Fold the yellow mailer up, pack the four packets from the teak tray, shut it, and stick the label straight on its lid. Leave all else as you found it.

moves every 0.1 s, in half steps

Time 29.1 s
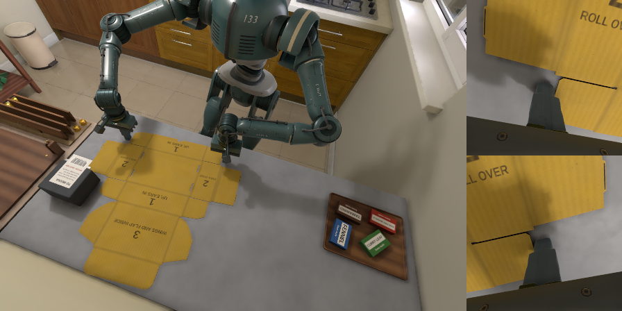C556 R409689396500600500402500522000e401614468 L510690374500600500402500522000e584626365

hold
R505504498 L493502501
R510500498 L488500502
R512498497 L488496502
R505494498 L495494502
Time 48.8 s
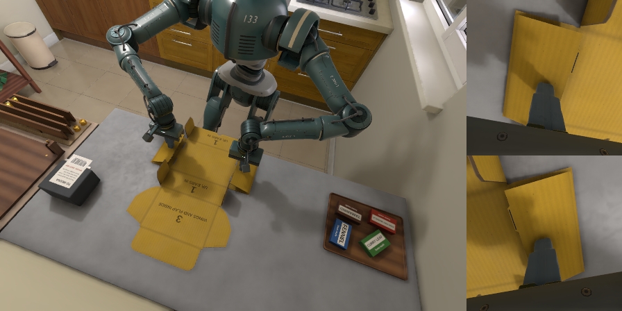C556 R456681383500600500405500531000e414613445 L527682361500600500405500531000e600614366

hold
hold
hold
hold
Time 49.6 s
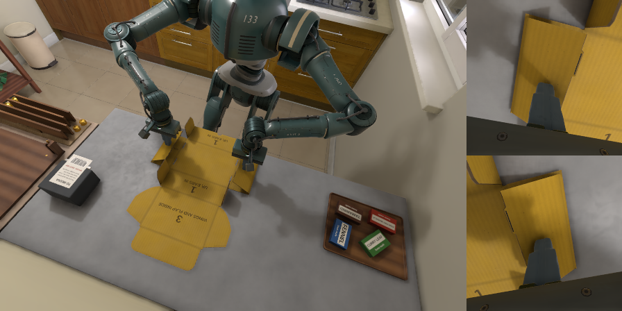C556 R452676384500600500405500531000e412610447 L530677360500600500405500531000e604611367

R445432516 L555432482
R450432516497500501536 L549432482503500499536
R476440510477500508500e469464541 L512436481510500496500
R503448503454500515500 L474442478520500493500
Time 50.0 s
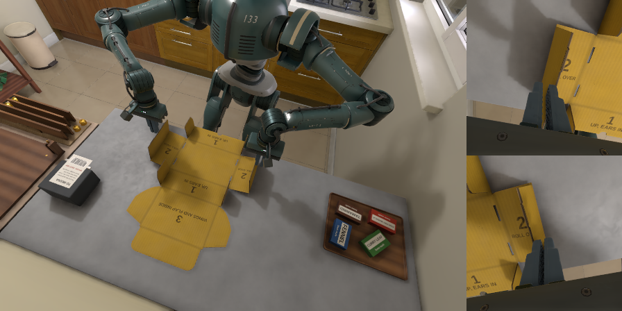C556 R443661388497600492405500531008e404602456 L539662356501600503405500531011e612604370

R527470509444500520500 L447468467525500491500
R542488518442500519500 L434494455524500490500
R552500522444498520500 L432504450523500492500e402504460
R554504525442498519500 L431504447520500493500e399500468
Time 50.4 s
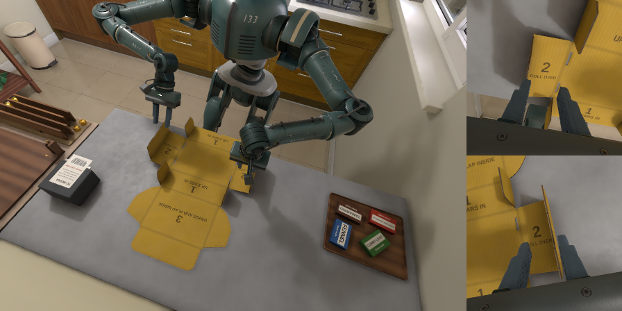C556 R451657391483585451405499531036e400604464 L526658347507597522405500531036e592605361

R556504526442500519500 L432506445520500493500
R554504525442500519500e526564479 L434510446520500493500
R547508522445500518500e531560472 L450524453520500493500
R540512523450498516500e534560477 L469542461518500493500
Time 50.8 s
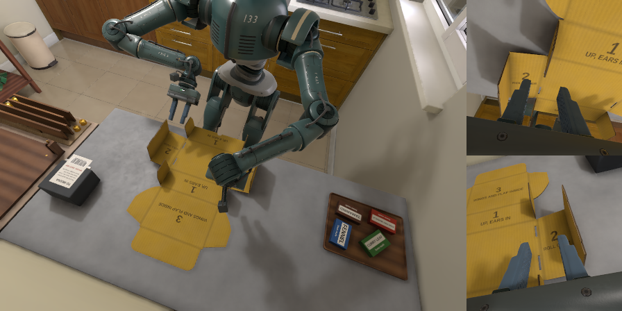C556 R462659397473554420405499531036e405617460 L512661335512592538405500531036e567606357

R537520526450498516500e540570482 L483540473513500495500
R534532532445500518500e548592501 L493520486
R529528530454500515500e541584517
R515512515477498508500e520542515 L503502499
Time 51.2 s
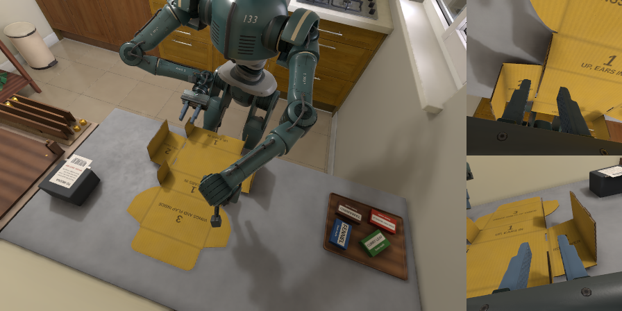C556 R470665404469518407405500531036e414635460 L510666332514589544405500531036e557608359

hold
R499500497
hold
R500516500e503512512 L501516498
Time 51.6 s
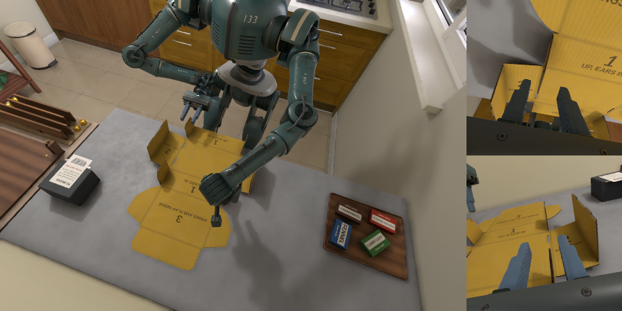C556 R470665404470516406405500531036e415636461 L510666332514589543405500531036e557608359

R501548498e507536534 L500546496
R501560498e512544544 L500558496
R500548500e511536540 L501548498
R500526500e506520527 L501526498
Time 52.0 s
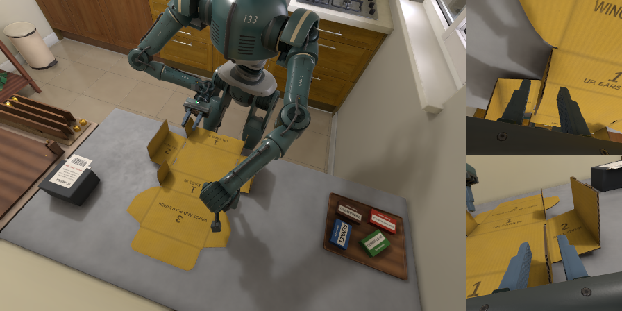C556 R470676404469515406405500531036e417644468 L510676331514589543405500531036e554613360

R500512500e503510512 L500512500
hold
hold
R500498500500500500464 L500498500500500500464
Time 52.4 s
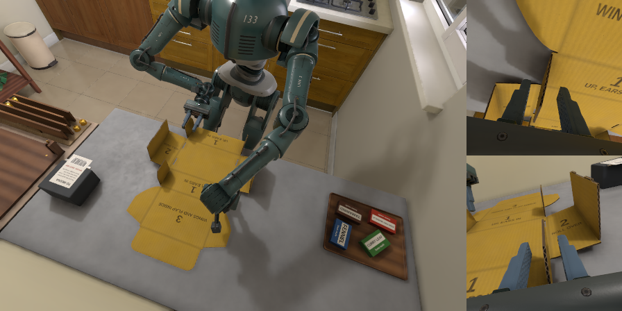C556 R470677403470515406405500531036e417645470 L510678331514589543405500531036e553613360

hold
hold
hold
hold
